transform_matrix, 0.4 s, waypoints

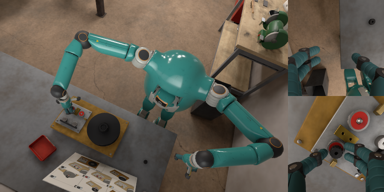R 434 -506 100, 0 0 -100, 73 68 0, 32, tips 0 -25 145, 12 24 147, -12 24 146. L 413 243 215, 1 0 -100, -3 -100 0, 62, tips 0 40 146, 12 -39 146, -12 -39 147. Base. Camera 611 -41 1103, -44 -9 -89, -46 88 14
right matrix: -0.680 0.733 -0.004 0.434 0.733 0.680 0.000 -0.506 0.003 -0.003 -1.000 0.100; gripper: 0.032; thumb: 0.000 -0.025 0.145; index: 0.012 0.024 0.147; middle: -0.012 0.024 0.146
left matrix: 0.999 -0.032 0.012 0.413 -0.032 -0.999 -0.004 0.243 0.012 0.004 -1.000 0.215; gripper: 0.062; thumb: 0.000 0.040 0.146; index: 0.012 -0.039 0.146; middle: -0.012 -0.039 0.147
base: 0.000 0.000 0.000

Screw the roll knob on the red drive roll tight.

right matrix: -0.857 0.515 -0.003 0.435 0.515 0.857 0.001 -0.508 0.003 0.000 -1.000 0.100; middle: -0.012 0.025 0.147
left matrix: 0.999 -0.035 0.011 0.414 -0.034 -0.999 -0.009 0.243 0.012 0.009 -1.000 0.216; index: 0.012 -0.039 0.147
